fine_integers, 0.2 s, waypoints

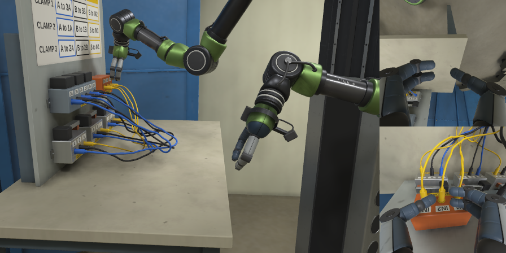R 386 -711 248, 21 1 -98, 47 87 11, 22, tips 0 -20 129, 12 19 130, -12 19 131. L 390 46 133, 28 -27 -92, 68 73 0, 26, tips 0 22 130, 12 -21 130, -12 -21 130. Base. Camera 871 589 405, -53 -81 -25, -84 54 1
38621,-71061,24812,7355,28484,887,2248,0,-2018,12924,1151,1934,13041,-1152,1946,13067,38958,4620,13251,10145,25713,-2095,2585,0,2180,12956,1152,-2117,13044,-1151,-2112,13028,0,0,0

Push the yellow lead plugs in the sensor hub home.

39221,-71483,24018,7361,28452,790,2292,0,-2038,12934,1152,1960,13049,-1151,1973,13080,38959,4657,13250,10138,25705,-2105,2589,0,2186,12950,1152,-2127,13035,-1151,-2121,13020,-2,5,0
